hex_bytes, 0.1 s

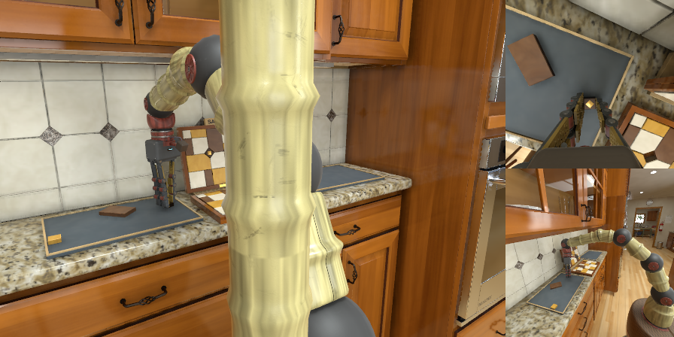R -261 314 945, -1 100 0, 55 0 84, 24. Base. Camera 351, 0 23 97, 100 2 0

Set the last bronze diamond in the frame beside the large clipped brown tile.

7D68047AF8017FF7E4DB2800800800
